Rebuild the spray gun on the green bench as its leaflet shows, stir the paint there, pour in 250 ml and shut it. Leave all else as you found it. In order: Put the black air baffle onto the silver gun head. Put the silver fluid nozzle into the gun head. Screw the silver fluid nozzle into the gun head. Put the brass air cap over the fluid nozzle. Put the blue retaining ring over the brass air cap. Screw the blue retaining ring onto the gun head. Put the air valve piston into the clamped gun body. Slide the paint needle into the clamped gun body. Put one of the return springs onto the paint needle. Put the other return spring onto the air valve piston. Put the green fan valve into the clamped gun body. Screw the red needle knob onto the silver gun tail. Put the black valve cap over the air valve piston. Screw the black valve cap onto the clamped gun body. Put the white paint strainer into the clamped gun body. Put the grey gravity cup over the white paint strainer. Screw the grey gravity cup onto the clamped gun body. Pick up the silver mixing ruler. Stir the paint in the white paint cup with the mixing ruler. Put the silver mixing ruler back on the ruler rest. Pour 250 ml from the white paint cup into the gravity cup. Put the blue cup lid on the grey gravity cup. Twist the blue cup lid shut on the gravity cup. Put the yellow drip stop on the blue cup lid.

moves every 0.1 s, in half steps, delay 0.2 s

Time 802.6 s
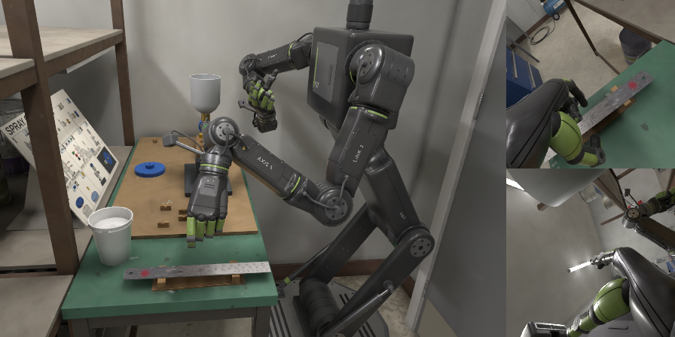C523 R507546528526407473451512413096t515488623i523605624m506607625r490540566l479539559e498554626 L469610417487599506500494600030t516484607i516422608m506456574r490460566l479461560e544601442

L502518487495488488500e482496513
hold
L502502496
L503498499500500500500
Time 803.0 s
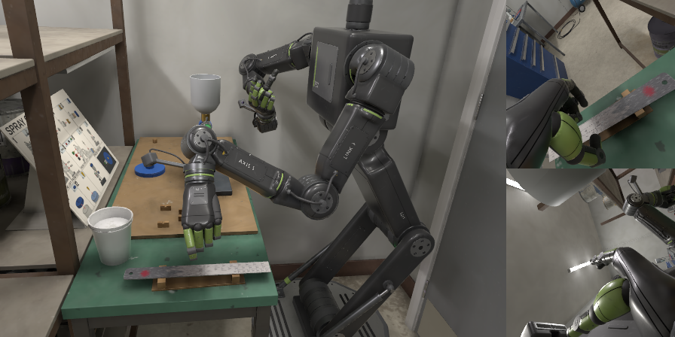C523 R507546529526407473451512413096t515488623i523605624m506607625r490540566l479539559e498554626 L470615412499600500487500599030t516484607i516422608m506456574r490460566l479461560e536598445

hold
R502498501 L503500499t500499500
L500512496t500500499
L502524492t500500499
L503536490t500501500
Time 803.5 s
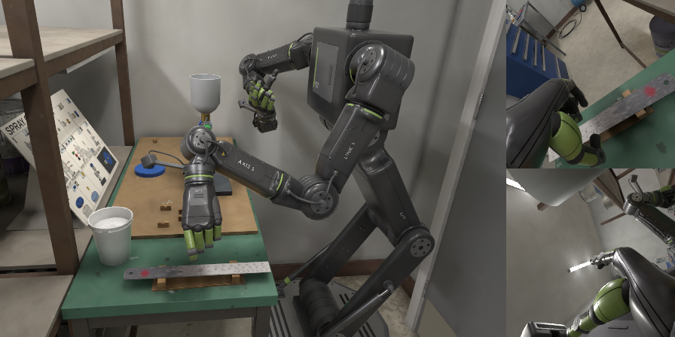C523 R507546529526407473451512413096t515488623i523605624m506607625r490540566l479539559e498554626 L470615412500600500487500599029t516484607i516422608m506456574r490460566l479461560e536598445

L504542488
L504540493
L501532498500500500500
L502524501
